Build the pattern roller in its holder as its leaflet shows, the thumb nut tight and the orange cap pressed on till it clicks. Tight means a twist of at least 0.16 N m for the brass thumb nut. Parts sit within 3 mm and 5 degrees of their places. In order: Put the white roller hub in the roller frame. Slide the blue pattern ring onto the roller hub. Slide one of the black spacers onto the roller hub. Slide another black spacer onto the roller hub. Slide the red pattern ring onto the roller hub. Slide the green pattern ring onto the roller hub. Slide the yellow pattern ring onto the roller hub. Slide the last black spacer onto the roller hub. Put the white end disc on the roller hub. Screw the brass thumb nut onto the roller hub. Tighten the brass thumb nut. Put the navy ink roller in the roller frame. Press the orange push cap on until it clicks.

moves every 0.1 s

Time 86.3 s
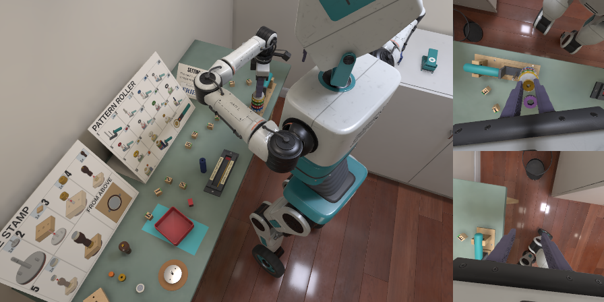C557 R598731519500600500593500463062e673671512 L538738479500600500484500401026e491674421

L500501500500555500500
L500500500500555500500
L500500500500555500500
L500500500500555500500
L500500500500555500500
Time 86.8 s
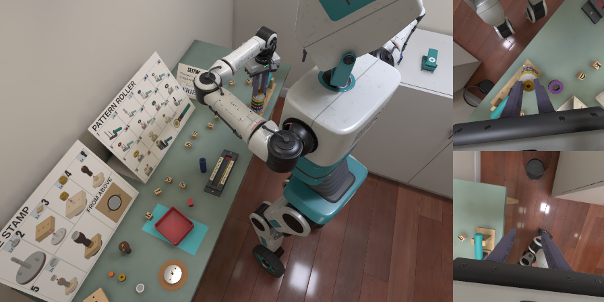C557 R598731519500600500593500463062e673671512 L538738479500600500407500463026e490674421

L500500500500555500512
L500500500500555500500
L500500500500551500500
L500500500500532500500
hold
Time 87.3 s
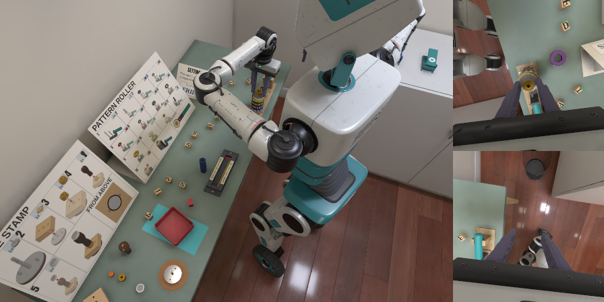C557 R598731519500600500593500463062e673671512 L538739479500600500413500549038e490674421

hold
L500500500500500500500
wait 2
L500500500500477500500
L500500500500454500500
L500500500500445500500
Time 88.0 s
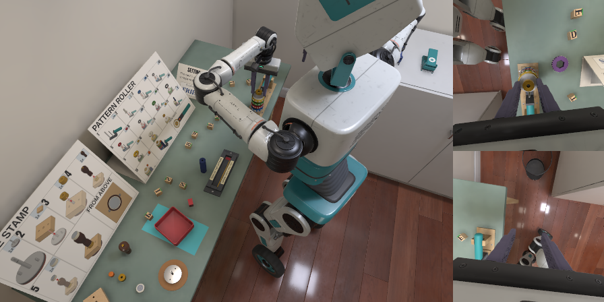C557 R598731519500600500593500463062e673671512 L538739479500600500402500519038e490674421

L500500500500444500500
L500500500500444500500
L500500500500445500500e500504500
L500500500500445500500
L500500500500445499500
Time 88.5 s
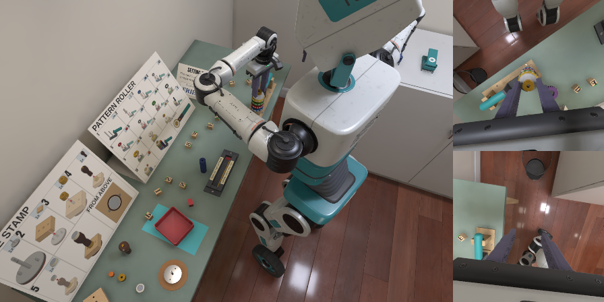C557 R598731519500600500593500463062e673672512 L538739479500600500434500425038e490675421

L500500500500445499500
L500501500500445500500
L500500500500444500500
L500499500500444500500
L500500500500445500500
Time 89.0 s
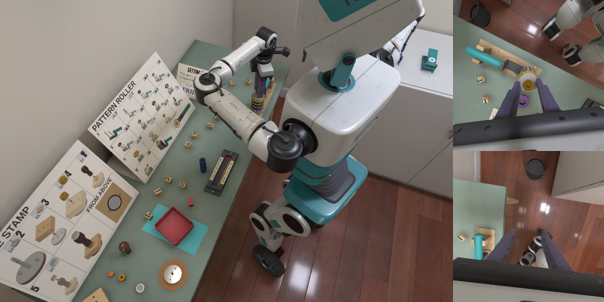C557 R598731519500600500593500463062e673672512 L538738479500600500532500405038e490675421

L500500500500445500500
L500500500500445500500
L500500500500445500500
L500500500500445500500
L500500500500445500500
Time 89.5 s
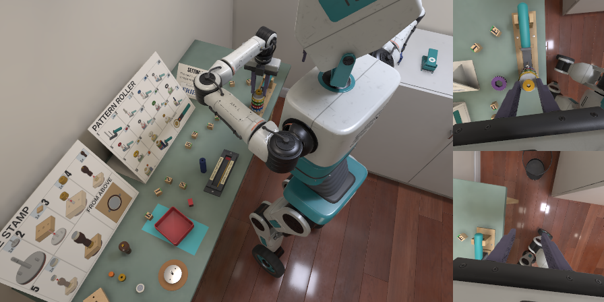C557 R598731519500600500593500463062e673672512 L538738479500600500598500479038e490675421

L500500500500444500500
L500500500500444500500
L500500500500445500500
L500500500500445500500
L500500500500445500500
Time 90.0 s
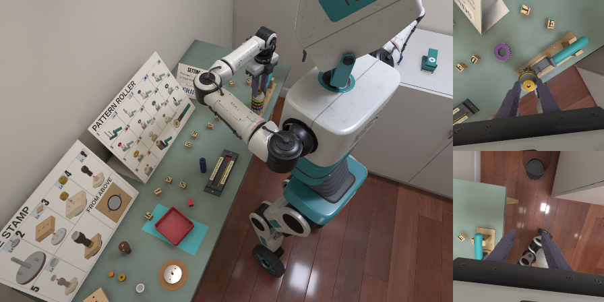C557 R598731519500600500593500463062e673672512 L538738479500600500567500574038e490674421

L500500500500445500500
L500500500500445500500
L500500500500445500461
L500500500500444500500
L500500500499448500500
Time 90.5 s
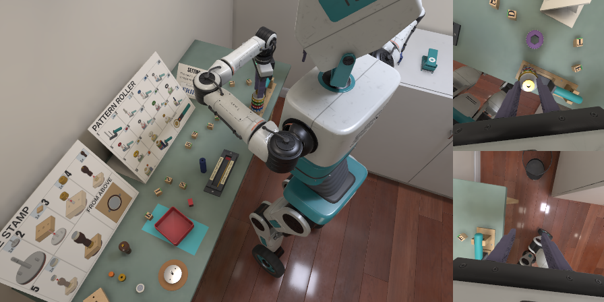C557 R598731519500600500593500463062e673672512 L538739479500600501470500595030e490674420

L500500500499468500500e501503501
L500500500500489500500
hold
L500500500500500500500
hold
hold
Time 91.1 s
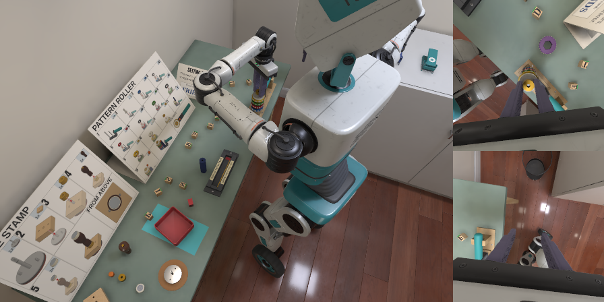C557 R598731519500600500593500463062e673672512 L538738479500600500444500583027e490675421

L500500500500523500500
L500500500500546500500
L500500500500555500500
L500500500500555500500
L500500500500555500500
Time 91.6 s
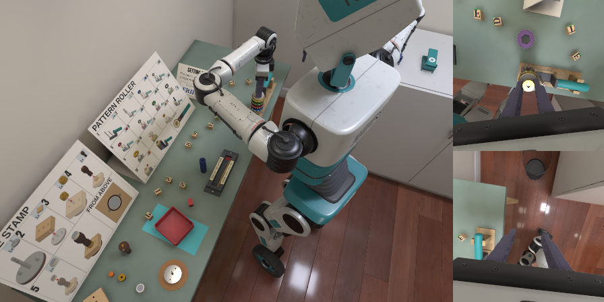C557 R598731519500600500593500463062e673672512 L538739479500600500506500600027e490675421

L500500500500556500500
L500500500500556500500
L500500500500555500500
L501500500500555500500
L501500500500555500500
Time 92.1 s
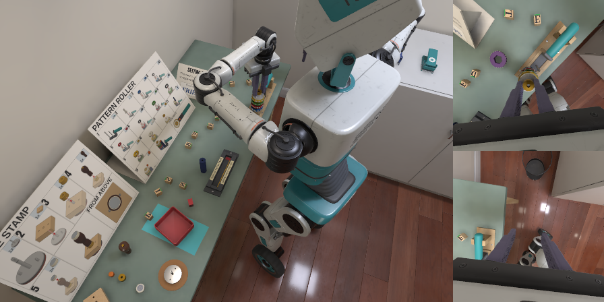C557 R598731519500600500593500463062e673672512 L538739479500600500593500536027e490675421

L500500500500556500500
L500500500500556500500
L500500500500555500500
L500500500500555500500
L500500500500556500500
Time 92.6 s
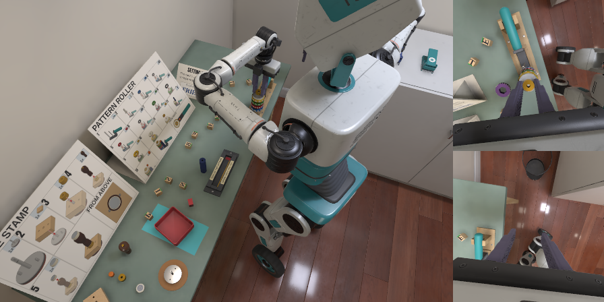C557 R598731519500600500593500463062e673672512 L538739479500600500578500438027e490675421

L500500500500556500500
L500500500500555500500
L500500500500555500500
L500500500500555500500
L500500500500555500500
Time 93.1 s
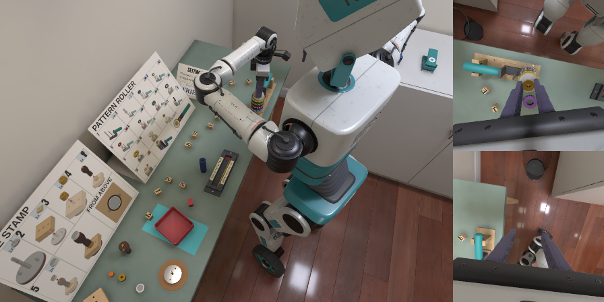C557 R598731519500600500593500463062e673672512 L538739479500600500496500400027e490675421

L500500500500556500500
L500500500500556500500
L500500500500555500500
L500500500500555500500
L500500500500556500500
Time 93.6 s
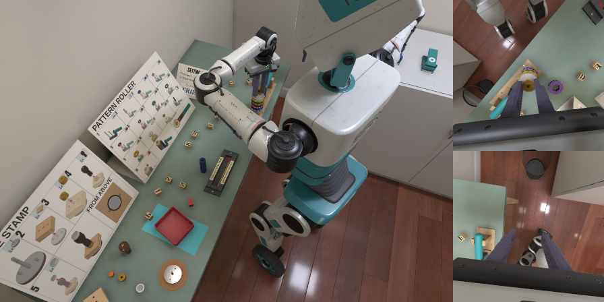C557 R598731519500600500593500463062e673672512 L538739479500600500407500462027e490675421

L500500500500556500512
L500500500500555500500
L500500500500551500500
L500500500500532500500
L500500500500512500500
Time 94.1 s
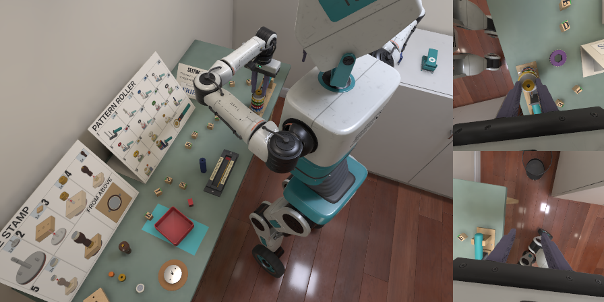C557 R598731519500600500593500463062e673672512 L538739479500600500413500549039e490675421

hold
hold
hold
hold
L500500500500477500500
L500500500500454500500
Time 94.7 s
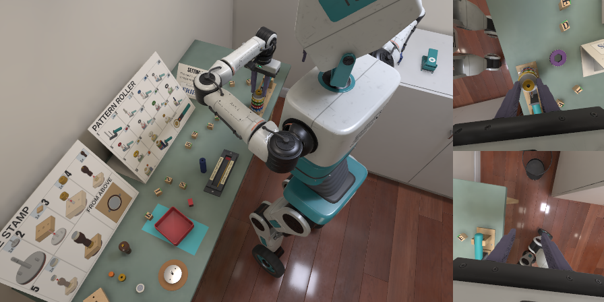C557 R598731519500600500593500463062e673672512 L538739479500600500408500539039e490675421

L500500500500445500500
L501500500500444500500
L501500500500444500500
L500500500500445500500
L499500500500445499500
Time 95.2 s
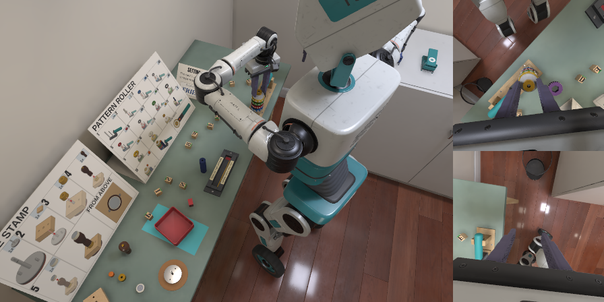C557 R598731519500600500593500463062e673672512 L538739479500600500420500440039e491674421

L500500500500445499500
L500500500500445500500e499503499
L500500500500445500500
L500500500500444500500
L500500500500444500500
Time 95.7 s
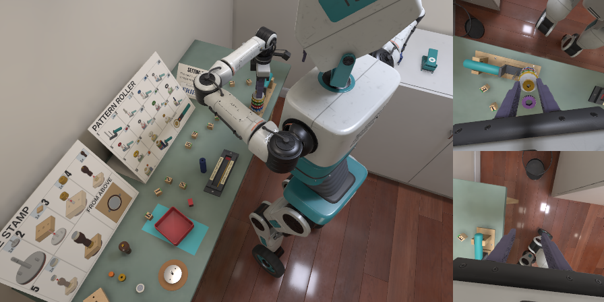C557 R598731519500600500593500463062e673672512 L538739479500600500501500400039e490675421

L500500500500445500500
L500500500500445500500
L500500500500445500500
L500500500500445500500
L500500500500445500500
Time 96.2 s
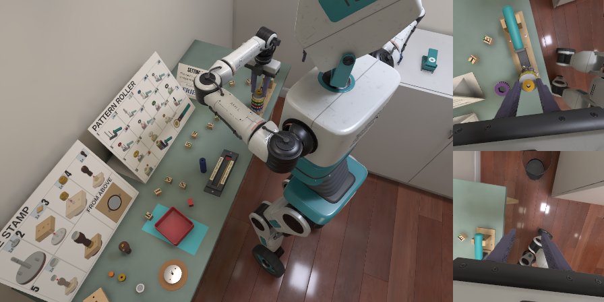C557 R598731519500600500593500463062e673672512 L538739479500600500591500459039e490675421

L500500500500444500500
L500500500500444500500
L500500500500445500500
L500500500500445500500
L500500500500445500500
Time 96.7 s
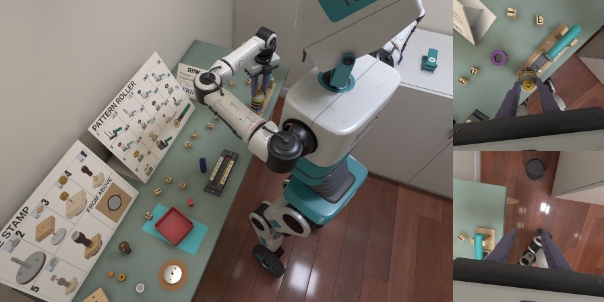C557 R598731519500600500593500463062e673672512 L538739479500600500587500550039e490674421

L500500500500445500500e500504501
L500500500500445500500
L500500500500445500500
L500500500500444500461
L500500500500444500500
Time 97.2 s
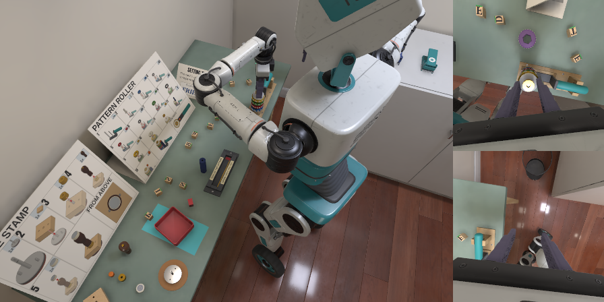C557 R598731519500600500593500463062e673672512 L538739479500600500491500600039e490675421

L500500500499449500500
L500500500499468500500
hold
L500500500500498500500
hold
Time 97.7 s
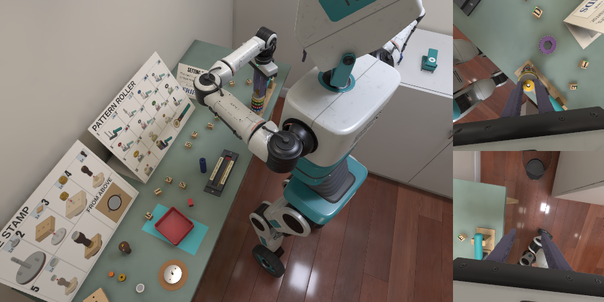C557 R598731519500600500593500463062e673672512 L538739479500600500444500583026e490675421

hold
hold
L500500500500523500500
L500500500500547500500
L500500500500555500500
L500500500500555500500
